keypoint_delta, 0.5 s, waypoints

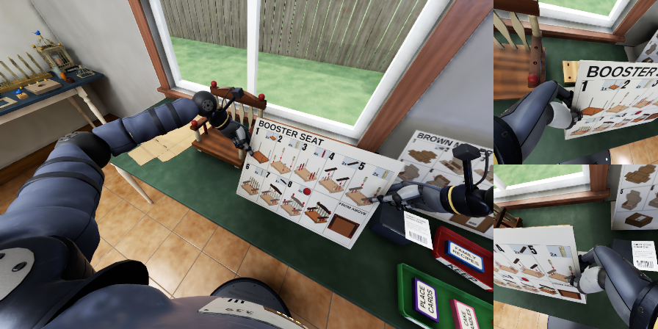R 364 425 237, -75 66 8, 50 49 71, 0, tips 15 39 124, 24 53 125, 7 53 125, -10 42 56, -22 41 51. L 17 426 426, 48 65 -59, -34 -48 -81, 0, tips 15 -40 124, 24 -53 125, 6 -54 125, -10 -43 56, -22 -42 51. Base. Head 14 49. Camera 675, 0 76 65, 100 0 0

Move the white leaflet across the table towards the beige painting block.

R492562514501500502501500502t501510497i499497499m500494498r500500500l501499501 L491561515499497498502502505t501491497i499505498m500506497r500500500l500500500 B500500500 E500500
